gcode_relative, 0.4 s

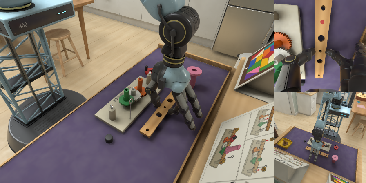R 818 -34 840, 1 0 -100, 100 -7 1, 30, tips 0 -27 175, 30 112 167, 0 26 177, -30 110 169. Camera 934 -464 1277, -35 67 -65, 87 49 4

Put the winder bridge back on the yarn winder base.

G91 G1 X-0.9 Y0.1 Z18.8 A0.0 B0.0 C0.0 S14.9
M100 (index) 0.0 -9.4 5.7
M100 (ring) 0.0 -7.6 4.1
